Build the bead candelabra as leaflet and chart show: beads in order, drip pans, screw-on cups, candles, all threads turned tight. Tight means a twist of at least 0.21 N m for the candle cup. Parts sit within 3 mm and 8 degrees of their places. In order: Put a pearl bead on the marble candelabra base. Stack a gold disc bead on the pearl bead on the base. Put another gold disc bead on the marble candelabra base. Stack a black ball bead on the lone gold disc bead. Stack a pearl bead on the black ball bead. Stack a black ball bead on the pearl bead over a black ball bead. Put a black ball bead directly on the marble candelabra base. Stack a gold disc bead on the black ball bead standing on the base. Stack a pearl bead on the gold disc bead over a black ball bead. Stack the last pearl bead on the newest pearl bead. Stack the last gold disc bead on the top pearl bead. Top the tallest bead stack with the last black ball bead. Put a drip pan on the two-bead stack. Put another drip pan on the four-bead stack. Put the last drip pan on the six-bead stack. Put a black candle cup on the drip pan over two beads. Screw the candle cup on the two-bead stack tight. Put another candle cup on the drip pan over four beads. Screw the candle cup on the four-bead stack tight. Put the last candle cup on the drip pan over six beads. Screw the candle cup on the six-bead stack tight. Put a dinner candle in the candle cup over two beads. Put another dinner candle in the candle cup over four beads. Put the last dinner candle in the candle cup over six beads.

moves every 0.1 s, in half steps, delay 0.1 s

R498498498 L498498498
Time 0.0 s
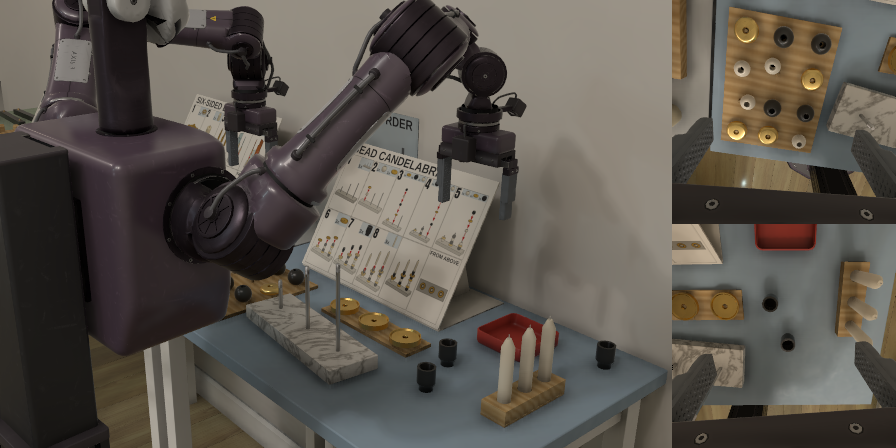C519 R558595557500600500569500428110e526521487 L461603641500600500569500428110e390526616

R498496498 L498496498
R498490496e501492508 L500488498e508490501
R499478496e501480506 L499476496e508478501
R499468496e501470506 L499466496e506468501
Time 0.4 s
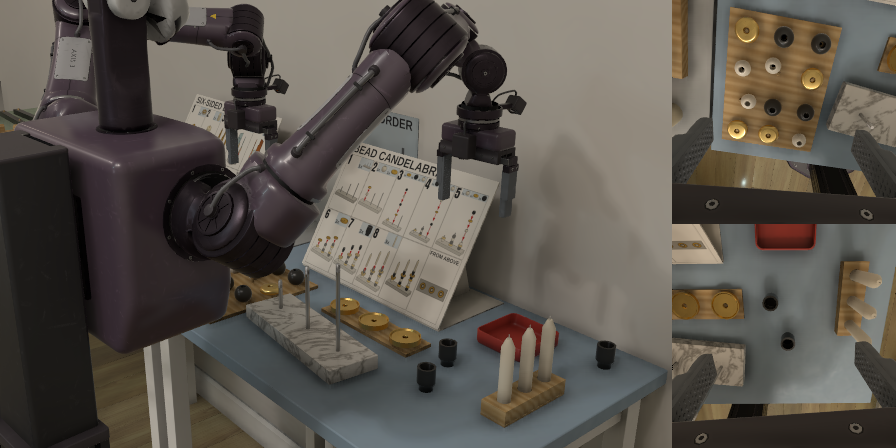C519 R558592557500600500569500428110e526518487 L461600641500600500569500428110e390523615

R498460496e501464508 L498460496e506462501
R498450498e497458510 L498452498e508458499
R498448498e497458510 L498450498e508456499
R498452498e499460508 L500452498e508458499
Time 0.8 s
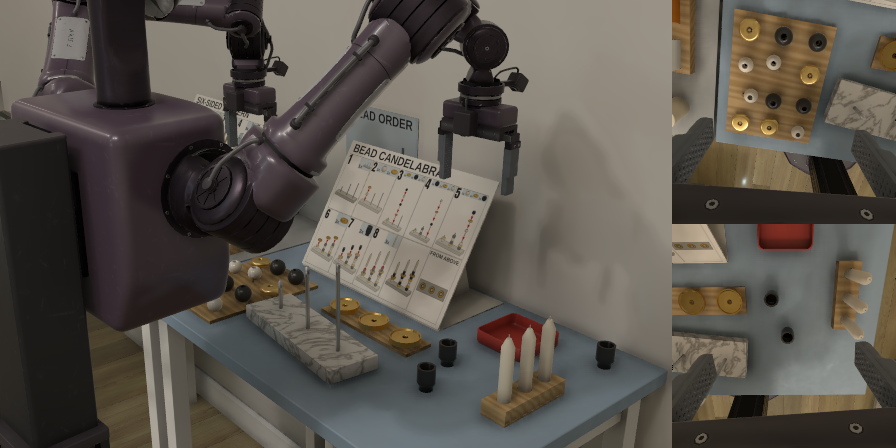C519 R558582557500600500569500428110e525509487 L461590641500600500570500428110e390514615

R500460498e501462508 L500460498e508460501
R500462498e501462508 L500462498e508462503
R500462498e501462508 L500460498e508460501
R500458498e501462508 L498456498e506460501
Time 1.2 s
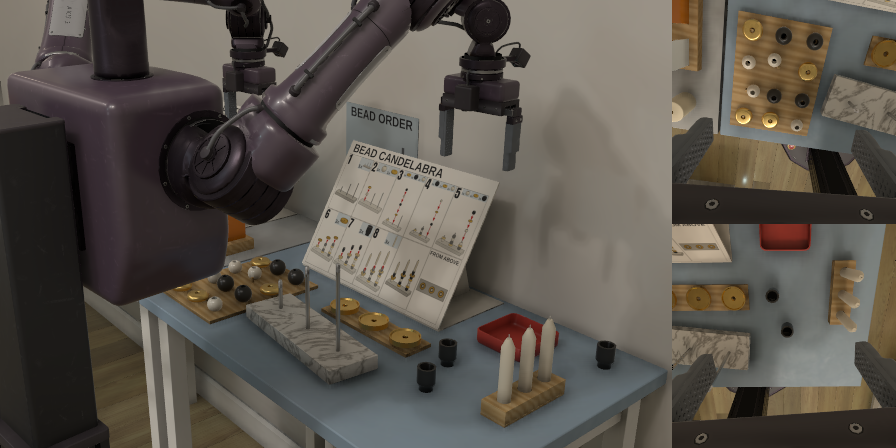C519 R558572557500600500569500428110e525500488 L461580641500600500569500428110e390505615

R498456496e501462508 L498456496e506460501
R498460496e501462506 L498458496e506460501
R498460496e501462508 L498460496e508460501
R500458498e499462508 L500458498e508460501
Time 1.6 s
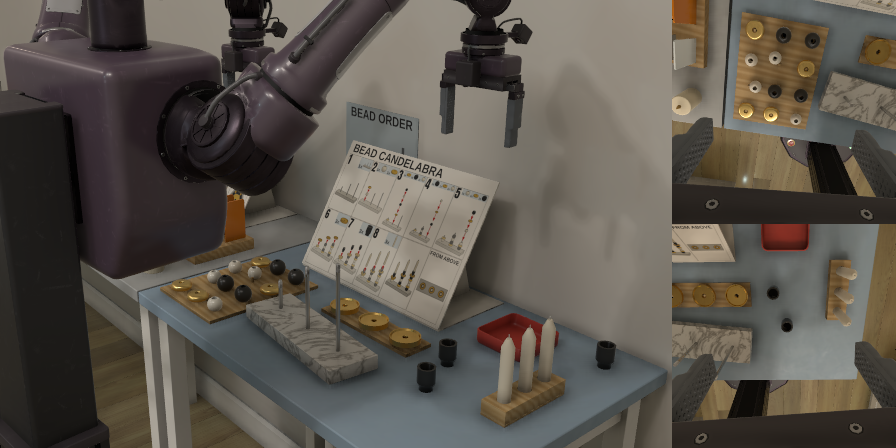C519 R558562557500600500569500428110e525491487 L461571641500600500569500428110e390496615

R500458498e499462508 L500458498e508460501
R498460498e501462508 L498460498e508460501
R498460496e501462508 L498460496e508460501
R498460496e501462508 L499460496e508462501
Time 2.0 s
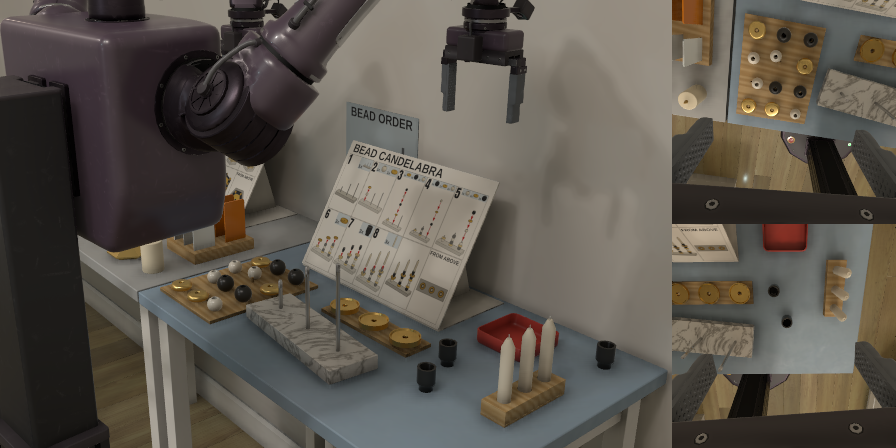C519 R558554557500600500569500428110e525482487 L461563641500600500569500428110e390487615

R498460496e501462508 L500460498e508462503
R498460498e501462508 L498458498e508460501
R500460498e501462510 L498458498e508460501
R500464498e503464508 L498464496e506462503
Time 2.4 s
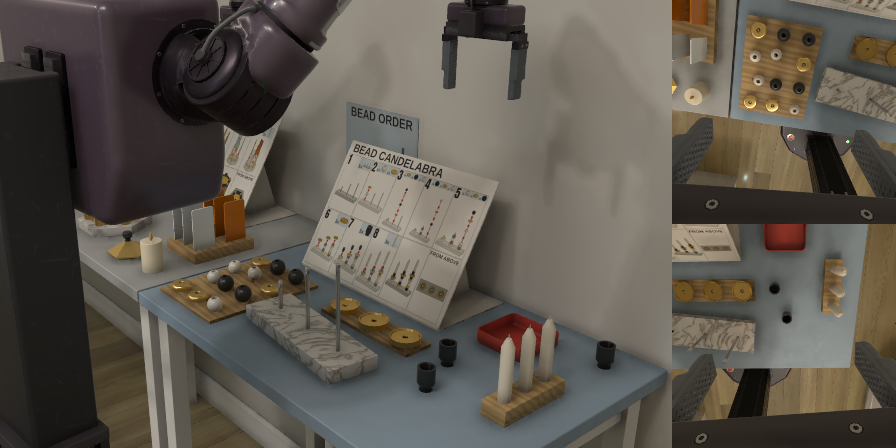C519 R558546557500600500569500428110e525473487 L461554641500600500569500428110e390478615

R498474496e505468505 L499474496e507466505
R498484496e505480505 L500484498e508478503
hold
hold
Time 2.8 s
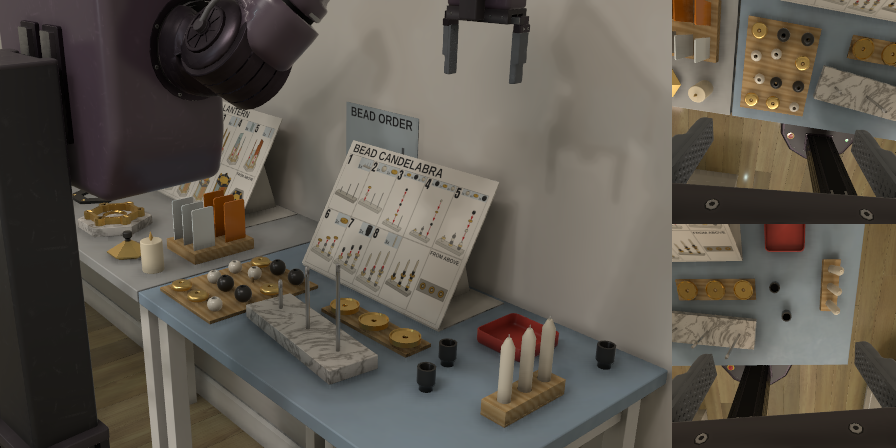C519 R558542557500600500569500428110e526468487 L461550641500600500569500428110e390473616

hold
L498496496
hold
B499502499
B492510494
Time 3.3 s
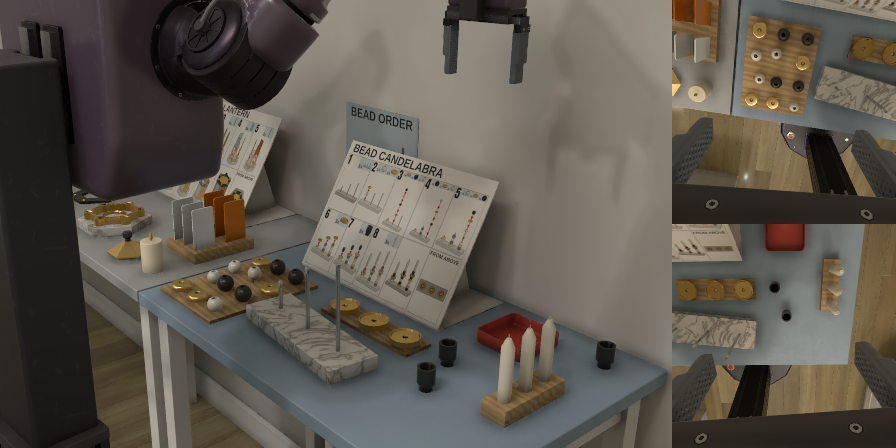C519 R558542557500600500569500428110e526468487 L461550641500600500569500428110e390473616

B483522487
B476532482
B473535480
B475532482
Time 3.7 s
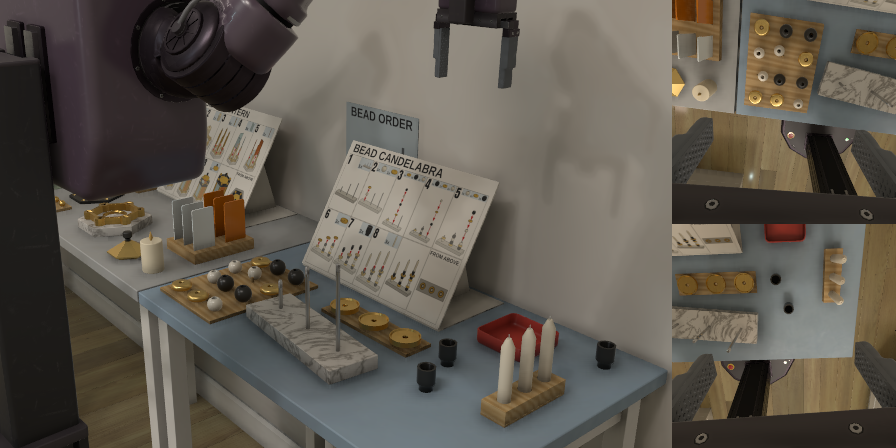C519 R545542552500600500566500425110e509468484 L452550641500600500566500425110e379473620

B483522488
hold
hold
hold
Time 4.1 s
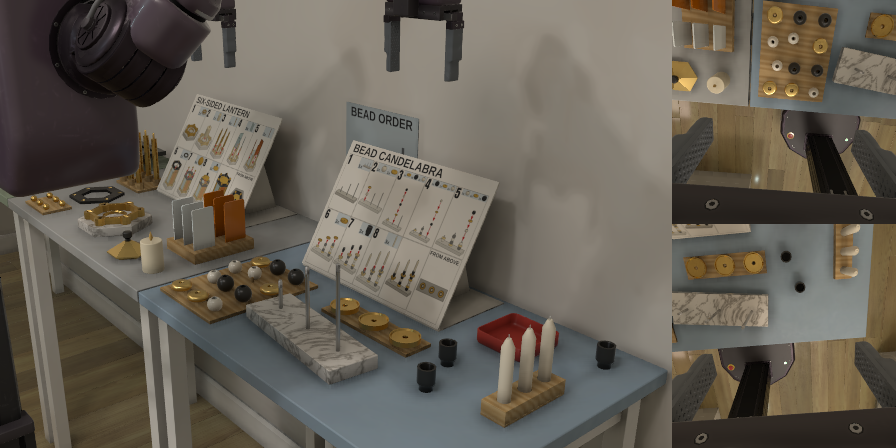C519 R536541552501600500564499423110e502468484 L445550642501600500564499423110e377472622

hold
hold
hold
hold
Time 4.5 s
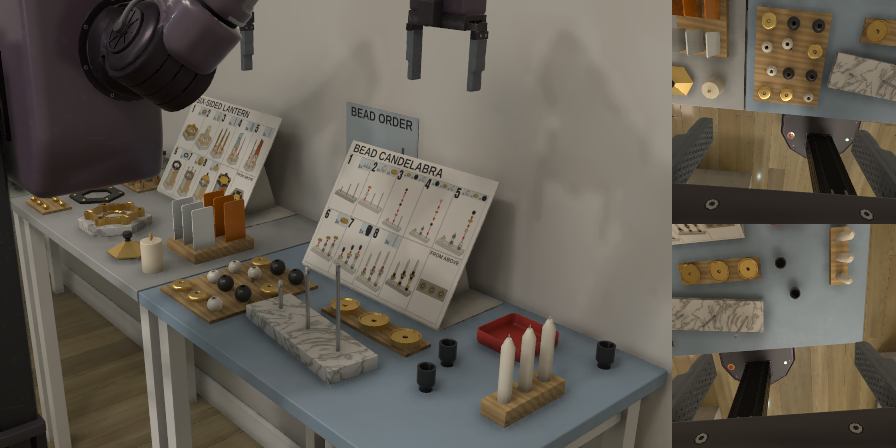C519 R541542550500600500564500423110e502468483 L450550641499600500564501423110e375473622

hold
hold
hold
R503524479504496498500 L504524485504500498460
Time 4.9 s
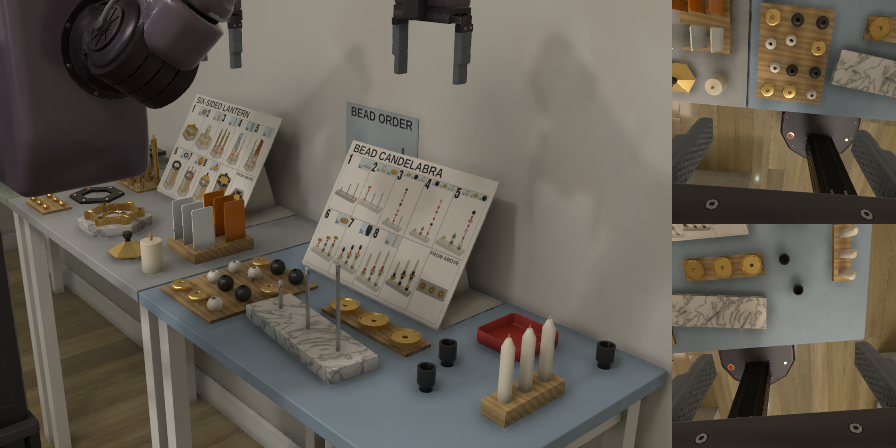C519 R539542551500600500564500423110e502468484 L448550642500600500564500423110e376473622

R493542461507494493500 L493550475507500493460
R485558447511492491500 L486570468509500489460
R484572440515490488500 L485584464510500487500e470554534
R488580439515488488500e534570403 L489594461512500484500e475568540
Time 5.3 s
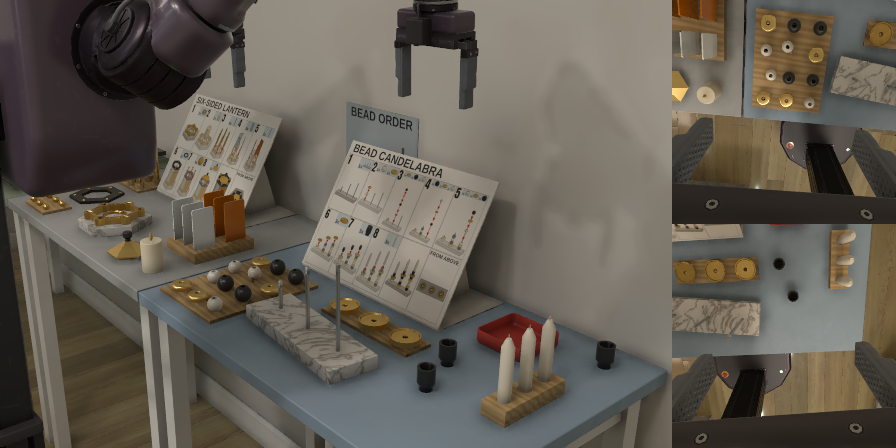C519 R538553543506600506568501427110e507475465 L447563637505600505564500423110e368482628

R492582440513488490500e532588407 L493596465512500486460e483572537
R495584442513488490500e521598411 L498596466510500487460e490574532
R493584442513488488500e506604408 L496596466510500487470e492578531
R488580441515488488500e492614408 L491592465510502487500e493580525
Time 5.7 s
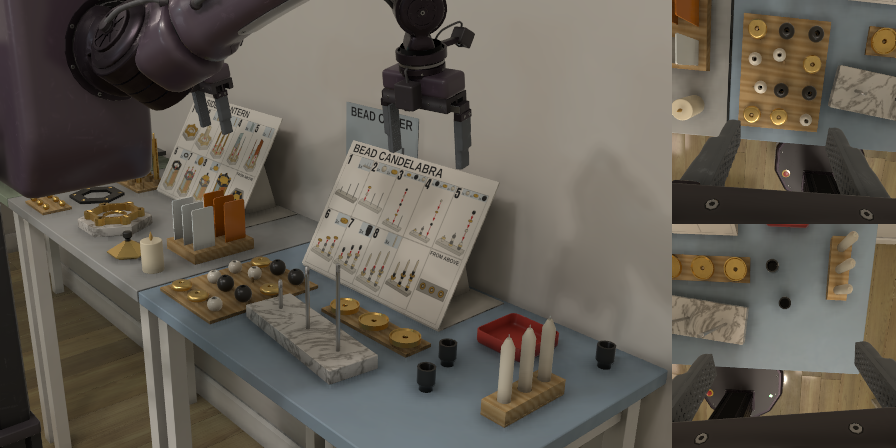C519 R536572530513598517575502433110e511497443 L446585629516598514564500423053e365498635

R486578439515490488500e474618409 L487592463512500486500e497578521
R484578440513490488500e457616415 L487592463512500484500e500578516
R487576443513490488500e440598423 L489592465512500484500e505574509
R491568449511492491500e433570434 L492596467512500486500e507572507
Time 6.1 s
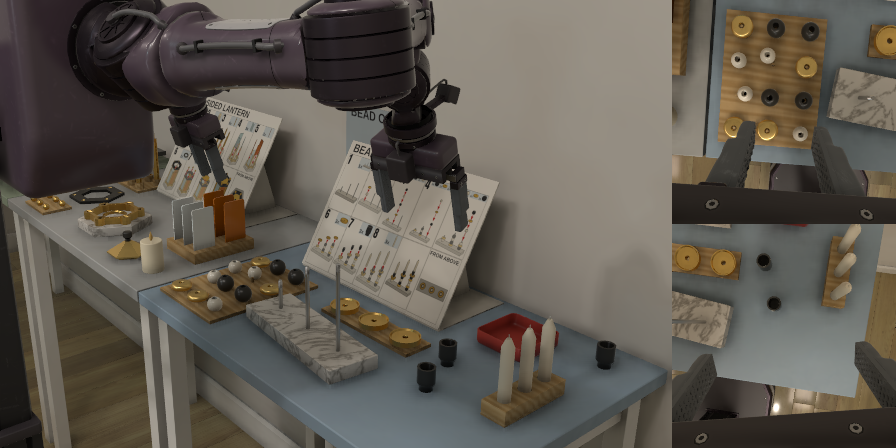C519 R533590517520594529580501440110e501523423 L444606621526594522564500423045e364515639

R495554458509492493500e437544450 L491596465510502487500e500570502
R494540471507494493500 L494594467510502487500e500566500
R495526480 L492592467512502486500e495566495
R497512490502498498500 L492586469512502486500e491566491
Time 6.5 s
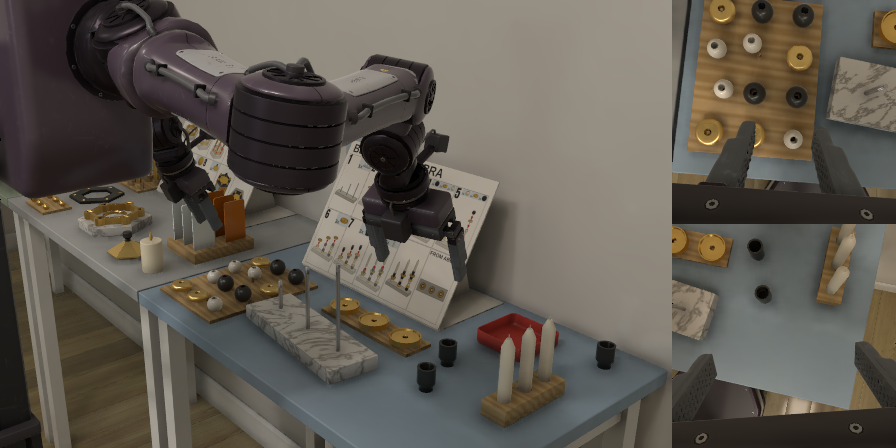C519 R532601508523590536583500444110e489530415 L443627613535589530564500423045e365531638

L490580473510500487500
L493574475509500489500e532548496
L495564478509502489500e541550493
L496552482507502491500e535548489
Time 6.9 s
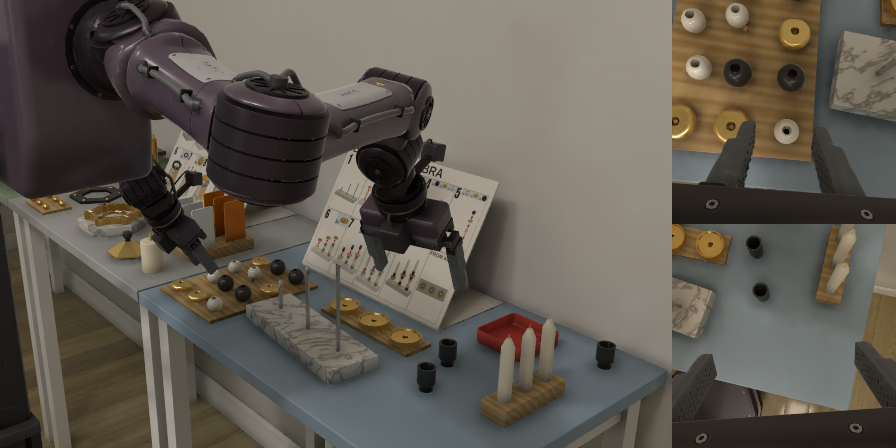C519 R532602508524590536584500445110e488531414 L441645607542583536564501423045e370543637

L496536486505502493500e523542489
R496498499 L499520492503502496500e511526493
Le506508497
hold
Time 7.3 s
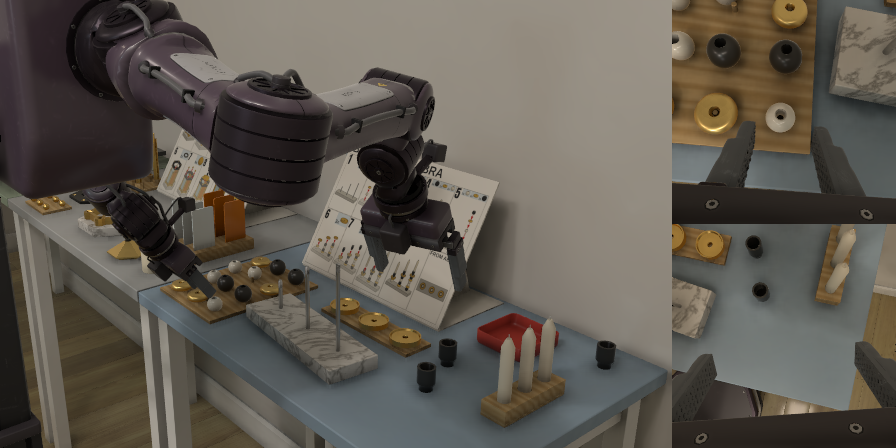C519 R532602508524590536584500445110e488531414 L440652605545580538564501423045e373549635

L498500500
hold
hold
hold
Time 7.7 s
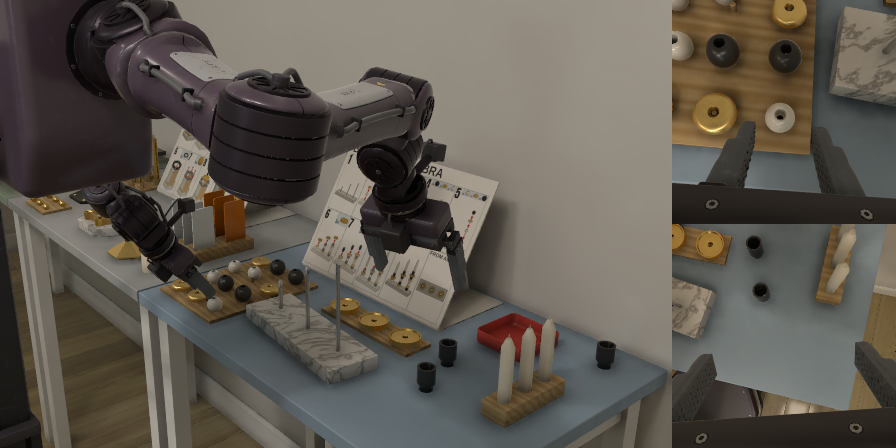C519 R532602508524590536584500445110e488531414 L440652605546580538564501423045e373549635

hold
R494496501 L496498499
hold
R496498499
R496498499 L496500501
hold
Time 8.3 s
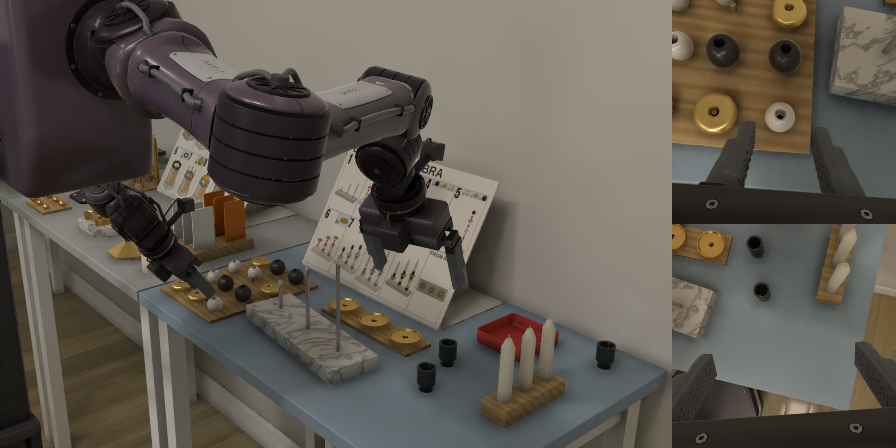C519 R532602508524590536584500445110e488531414 L440652605546580538564501423045e373549635

L498502500
L503516508500500498500e493516493
L510530515e489524489
L512536517e490528487
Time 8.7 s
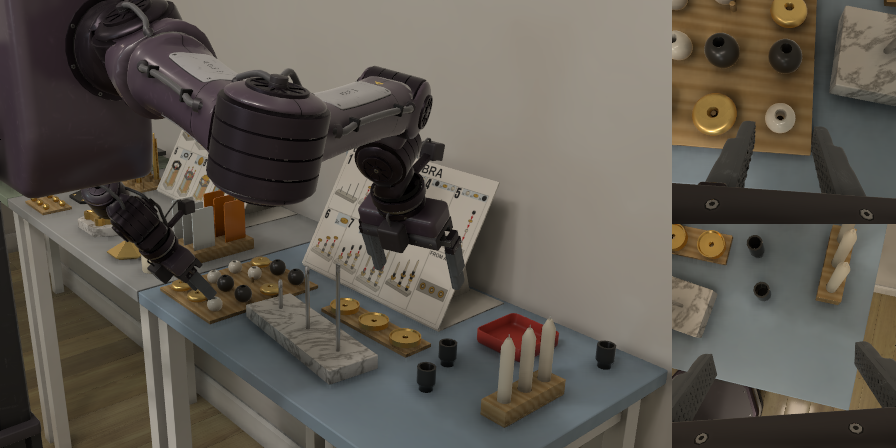C519 R532602508524590536584500445110e488531414 L441655606546580538564500423045e372551634

L514534516e494528487
L510526515e499520490
L507518509500500498479
L504512503
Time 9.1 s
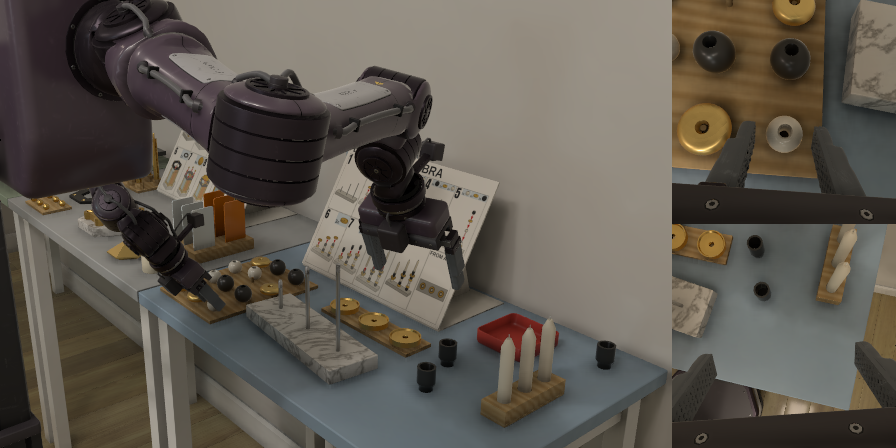C519 R532602508524590536584500445110e488531414 L444662610547580538564500423045e371556632

L502506504
hold
hold
hold
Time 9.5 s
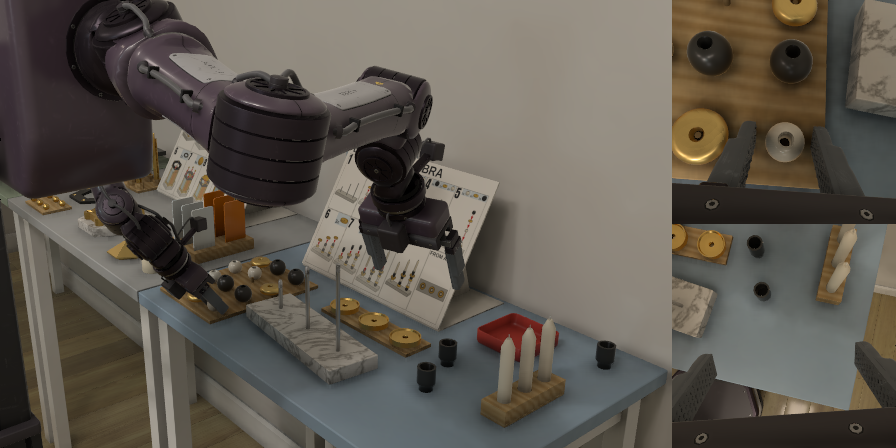C519 R532602508524590536584500445110e488531414 L445663610547580538564499423030e372556632

hold
hold
L498498498502500500492
hold
L498500500500500500500
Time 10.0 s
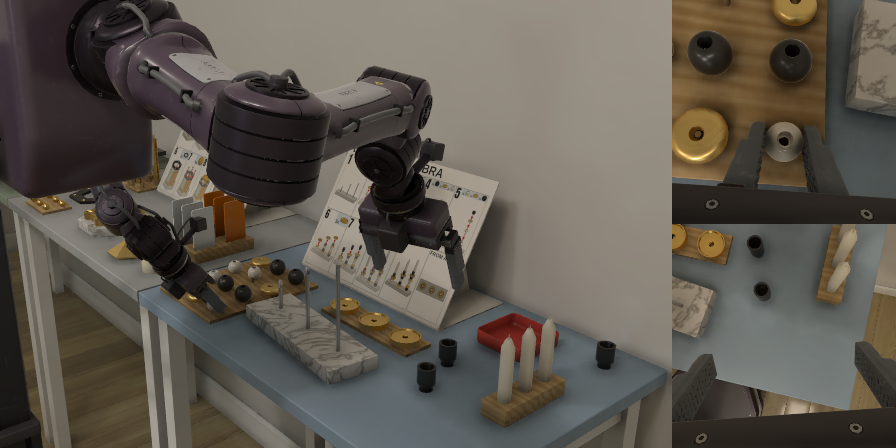C519 R532602508524590536584500445110e488531414 L445663610547579539564500423029e372556631

hold
hold
L498476498
L502452498
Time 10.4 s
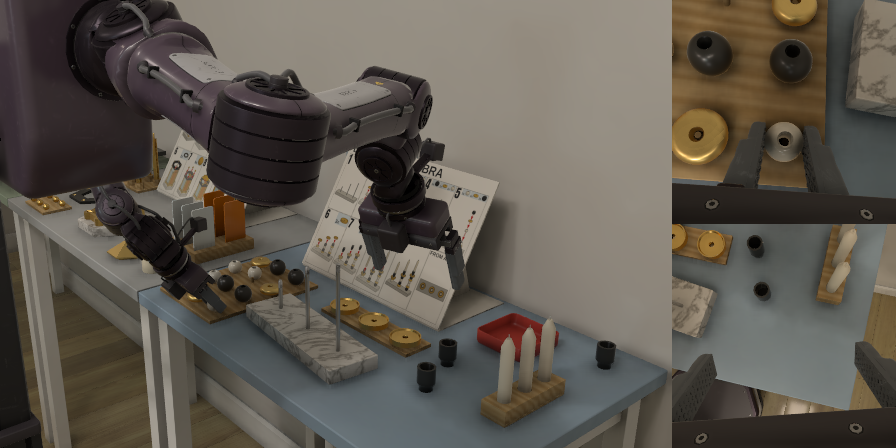C519 R532602508524590536584500445110e488531414 L445659610547580538564500423029e371555632

L524440495
L547438490e505486507
L565448486e520502501
L578460482e529520494
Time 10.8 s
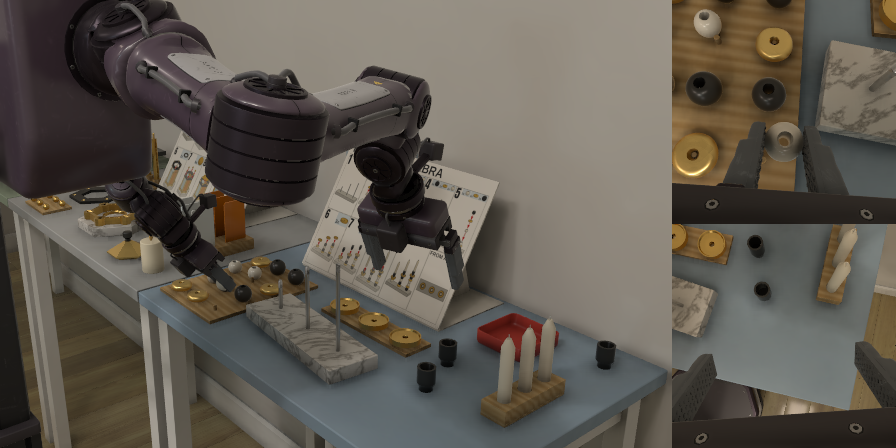C519 R532602508524590536584500445110e488531414 L454648608547579539564500423029e371553633

L580466480498500500500e535530487
L574468482
L561472486
L549478488
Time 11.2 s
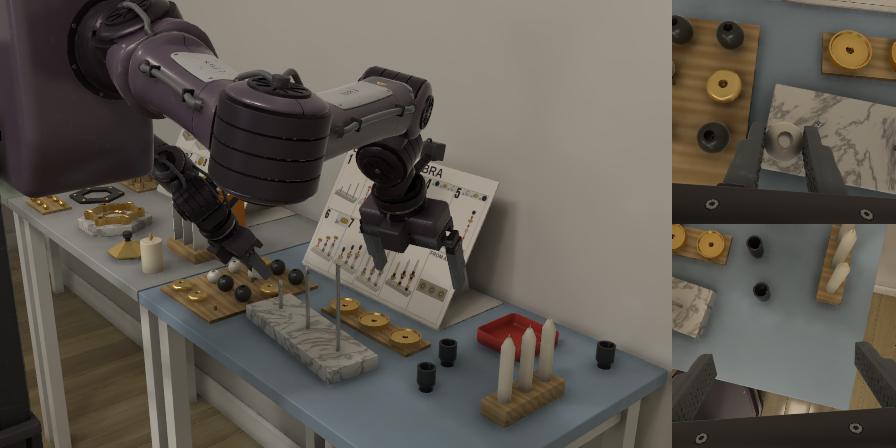C519 R532602508524590536584500445110e488531414 L471642604547580538564499423029e378560630

L535484491
L524488495
L510494497
hold
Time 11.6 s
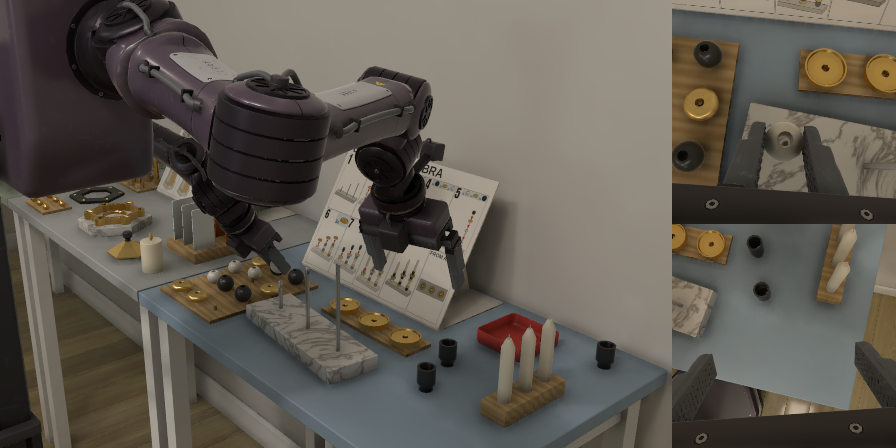C519 R532602508524590536584500445110e488531414 L477639602547580538564500423029e382563627

L498498500
hold
L498500500
L500512500
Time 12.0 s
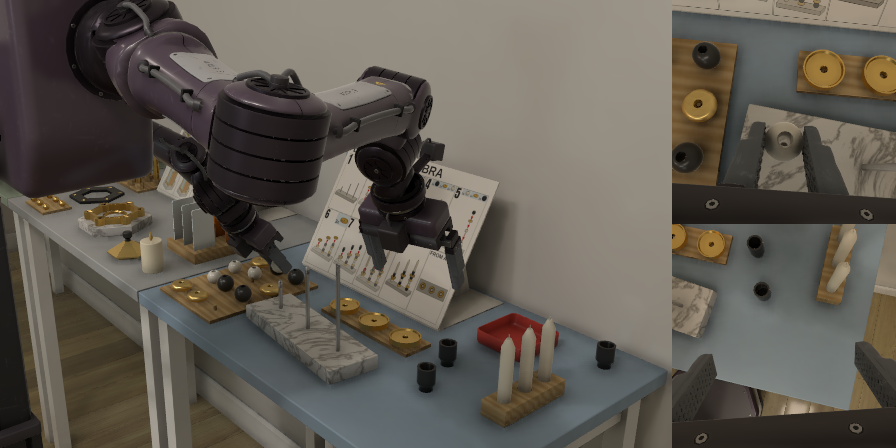C519 R532602508524590536584500445110e488531414 L478639602547580538564499423029e382563627

L502522502
L500522502
L498520500
L498528500e516496502
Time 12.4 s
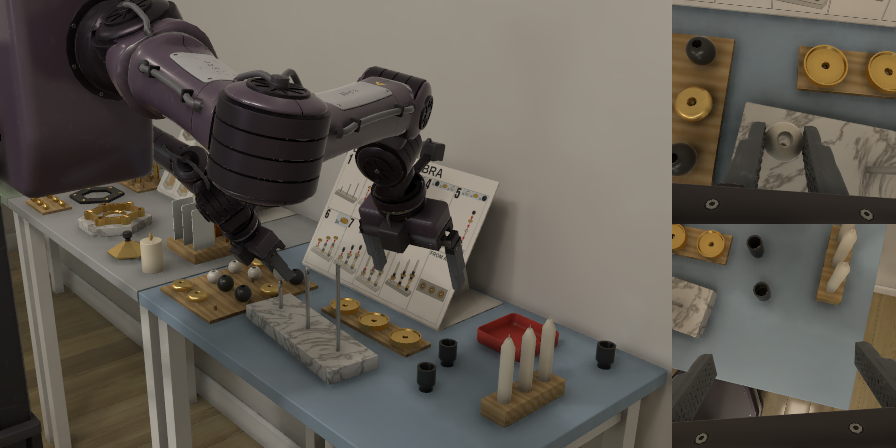C519 R532602508524590536584500445110e488531414 L478644602547580538564499423029e384564627

L496538501
L498546500
L496558501
L496546501
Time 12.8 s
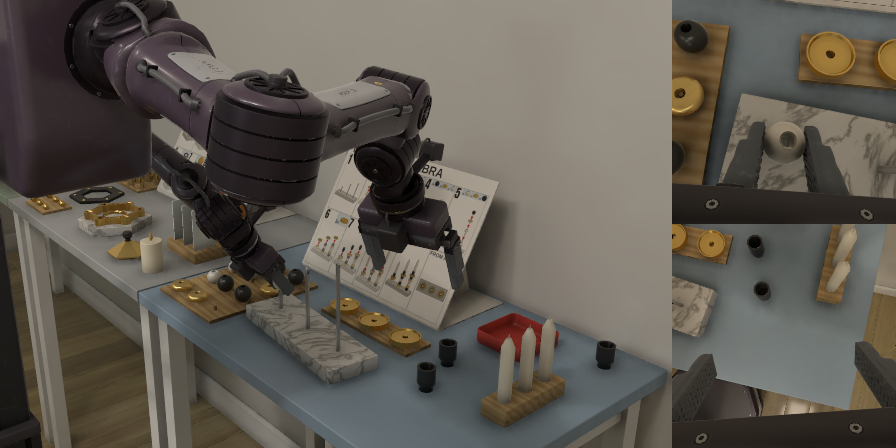C519 R532602508524590536584500445110e488531414 L478653602547580538564499423029e388564626

L496530501500500500513
L496514501
L496506501
hold
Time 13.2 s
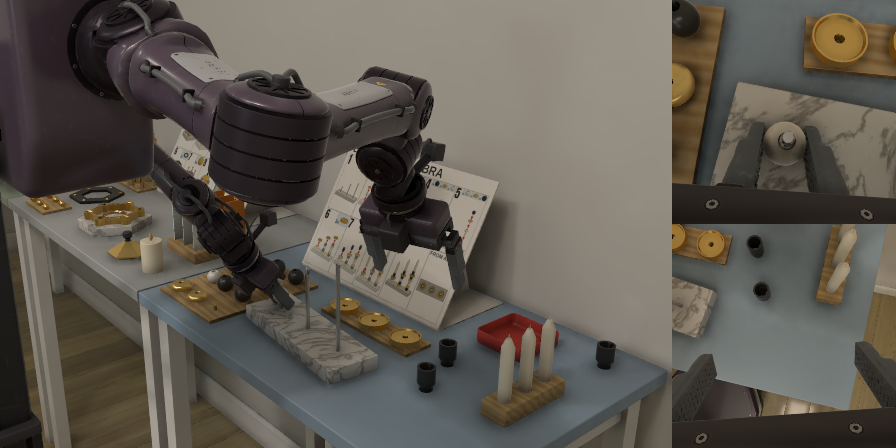C519 R532602508524590536584500445110e488531414 L478658603547580538564499423042e389565625

hold
L498500500
hold
hold
hold
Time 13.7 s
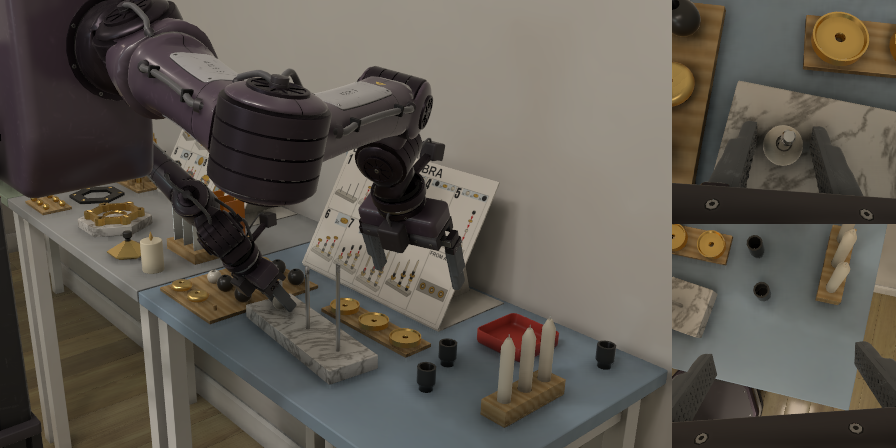C519 R532602508524590536584500445110e488531414 L478658602547580538564499423042e389566625

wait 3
L498498502
hold
L496498501
hold
L494496497
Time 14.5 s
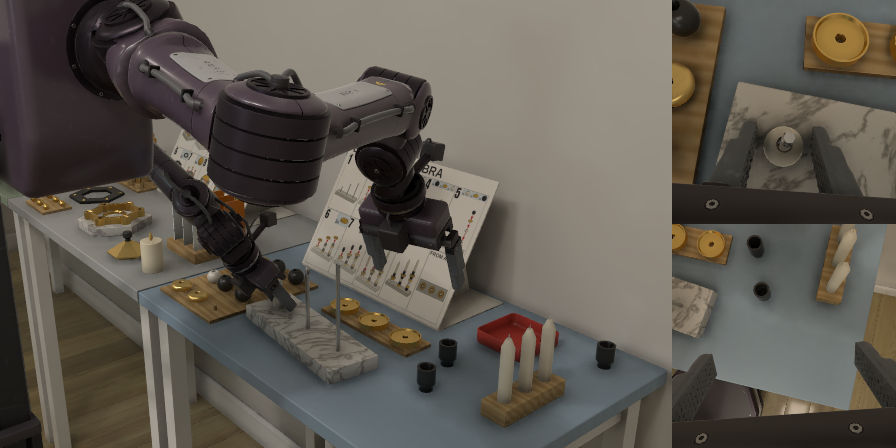C519 R532602508524590536584500445110e488531414 L478658603547580538564499423042e389565625

L480488484
L461480477500500500516e485488512
L448476501e471474522
L446478535e455464526
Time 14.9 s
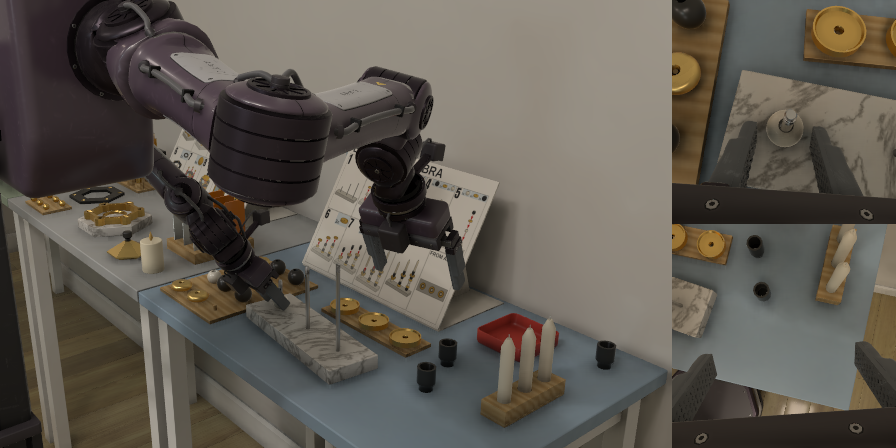C519 R532602508524590536584500445110e488531414 L473655600547580538564499423042e385562628

L458486568e453462524
L473496588500502502500
L485498585
L489498570
